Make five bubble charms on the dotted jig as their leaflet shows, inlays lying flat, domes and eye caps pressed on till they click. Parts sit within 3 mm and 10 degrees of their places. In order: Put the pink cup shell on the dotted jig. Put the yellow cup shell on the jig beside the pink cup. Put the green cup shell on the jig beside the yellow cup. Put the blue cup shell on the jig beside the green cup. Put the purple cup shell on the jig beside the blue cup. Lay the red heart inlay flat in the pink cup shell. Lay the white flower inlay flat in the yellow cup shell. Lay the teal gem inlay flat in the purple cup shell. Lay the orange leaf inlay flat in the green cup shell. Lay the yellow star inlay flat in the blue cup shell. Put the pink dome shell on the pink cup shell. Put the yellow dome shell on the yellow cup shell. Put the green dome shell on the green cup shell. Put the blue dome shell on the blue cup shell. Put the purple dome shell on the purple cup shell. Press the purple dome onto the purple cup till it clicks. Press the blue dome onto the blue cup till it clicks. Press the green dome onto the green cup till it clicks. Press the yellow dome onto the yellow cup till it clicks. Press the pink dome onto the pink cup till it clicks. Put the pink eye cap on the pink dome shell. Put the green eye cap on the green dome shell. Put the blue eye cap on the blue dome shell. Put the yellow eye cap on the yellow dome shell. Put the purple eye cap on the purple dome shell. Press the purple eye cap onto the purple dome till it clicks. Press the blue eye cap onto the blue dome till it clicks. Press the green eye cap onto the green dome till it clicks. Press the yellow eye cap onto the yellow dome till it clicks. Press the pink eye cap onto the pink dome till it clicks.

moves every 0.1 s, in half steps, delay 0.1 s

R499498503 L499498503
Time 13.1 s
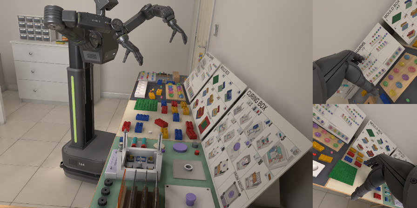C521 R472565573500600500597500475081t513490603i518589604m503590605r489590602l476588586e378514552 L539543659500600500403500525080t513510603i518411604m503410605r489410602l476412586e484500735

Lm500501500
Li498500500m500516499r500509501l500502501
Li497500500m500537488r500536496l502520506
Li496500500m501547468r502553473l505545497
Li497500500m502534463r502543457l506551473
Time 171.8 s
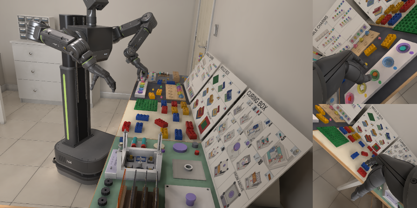C521 R445584509500600500600500506081t513490603i518589604m503590605r489590602l476588586e360531546 L484608642500600500401500514009t513476605i513445605m505464562r492466555l482467550e487515696

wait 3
Lt503498500i499496501m500500501
Lt523488497i499484501m500500512r500500504l500500501
Lt539473487i503457493m498476538r498492529l500501511
Lt538459474i507445480m498432537r495457545l494482534
Lt517453464i509455476m497415511r493421526l484446531
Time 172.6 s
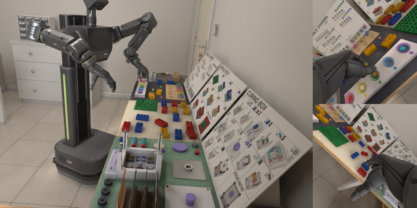C521 R445584509500600500600500506081t513490603i518589604m503590605r489590602l476588586e360531546 L484608642500600500401500514012t545459599i514415604m504454591r491465575l482469557e487515696

Lt495461469i507477483m501436488r495426500l483432508
Lt493478481i504491492r499458485l490452491
Lt496493494i501500501m501494495r501488492l498486493
Lt499507505i495519516m500518511r501504503l501498498
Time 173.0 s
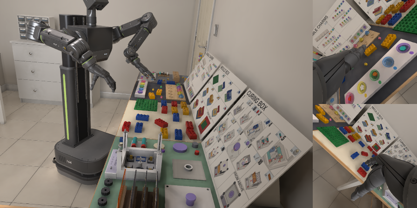C521 R445584509500600500600500506081t513490603i518589604m503590605r489590602l476588586e360531546 L484608642500600500401500514024t552415563i522380582m504376591r485385588l466402577e487515696

Lt494519512i492546525m500558512r502538514l502516508
Lt484530510i493567518m501580484r504572496l509549504
Lt474536500i498556506m502563461r505570465l513561481
Lt476530495i500531499m502528463r504540459l511544466
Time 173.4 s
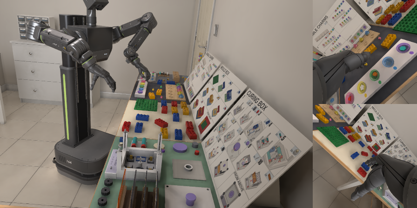C521 R445584509500600500600500506081t513490603i518589604m503590605r489590602l476588586e360531546 L484608642500600500401500514000t540437575i513436608m504450592r488444595l473439586e487515696

Lt484517495i501511498l507515470
Lt493508497i500504499m500501494
Lt496503498i500504499r500500495l501500495
L501504502t498503498i500504499
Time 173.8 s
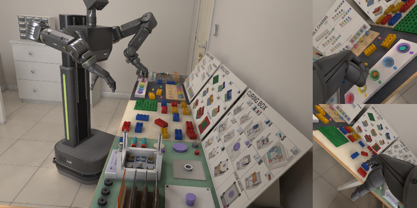C521 R445584509500600500600500506081t513490603i518589604m503590605r489590602l476588586e360531546 L484608642500600500401500514000t520461569i514456606m505464563r491466560l481468552e487515696

L504514502r500500497
L506526501
L506534501
L506534501
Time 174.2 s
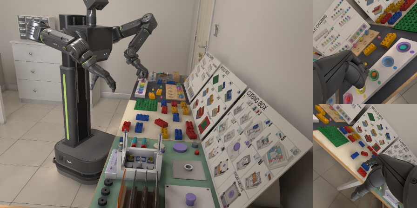C521 R444584509500600500600500506081t513490603i518589604m503590605r489590602l476588586e360531546 L484611641500600500401500513000t518463567i514460605m505464563r491466556l482468550e488517695

L503530501
L501520502
L499512503
hold
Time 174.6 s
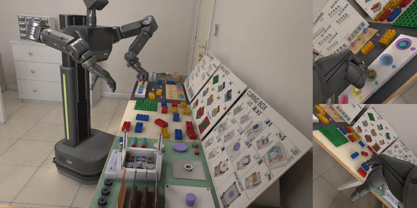C521 R445584509500600500600500506081t513490603i518589604m503590605r489590602l476588586e360531546 L485615641500600500401500514000t518463567i514460605m505464563r491466556l482468550e489521694

hold
hold
L497504502
L495508503
L495510503
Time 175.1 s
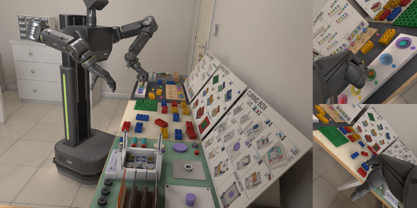C521 R445584509500600500600500506081t513490603i518589604m503590605r489590602l476588586e360531546 L485616641500600500401500514000t518463567i514460605m505464563r491466556l482468550e489522693

L497510502e500504488
L497508502
L497506502
L496504505
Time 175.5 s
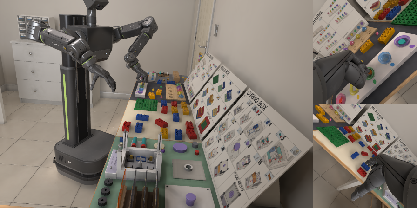C521 R445584509500600500600500506081t513490603i518589604m503590605r489590602l476588586e360531546 L484617641500600500401500514000t518463567i514460605m505464563r491466556l482468550e489522692

L494504506
L493502507
L493502507
hold
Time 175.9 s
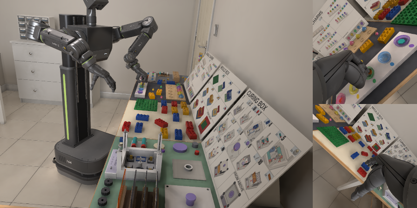C521 R444584509500600500600500506081t513490603i518589604m503590605r489590602l476588586e360531546 L484617642500600499401500514000t518463567i514460605m505464563r491466556l482468550e489522692

L496502505
L498496504
L498488504
L499472503
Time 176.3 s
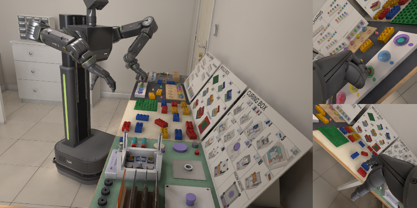C521 R444584509500600500600500506081t513490603i518589604m503590605r489590602l476588586e360531546 L483617642500600499401500514000t518463567i515460604m505464563r491466556l482468550e489522692

L499458503
L499450503
L498450504
L497462502e489470512
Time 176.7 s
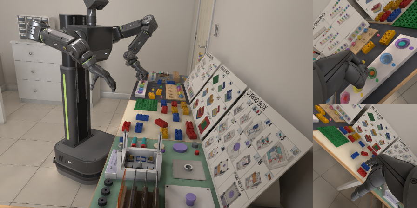C521 R445584509500600500600500506081t513490603i518589604m503590605r489590602l476588586e360531546 L483613642500600499401500513000t518463567i514460605m505464563r491466556l482468550e488519694

hold
hold
L499496503
hold
